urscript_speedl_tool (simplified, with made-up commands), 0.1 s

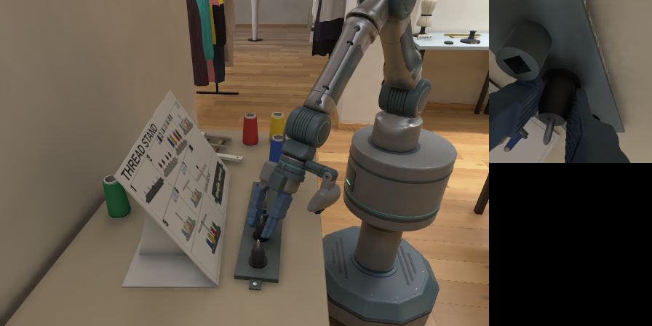R 39 522 577, -37 85 -38, 71 0 -70, 27. Base. Camera 558, -1 51 86, 100 2 0

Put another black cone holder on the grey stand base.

speedl(in_tool([0.000, 0.000, 0.000, 0.00, 0.00, 0.00]), a=5)
rq_move(144)
set_base([0.000, 0.000, 0.00])
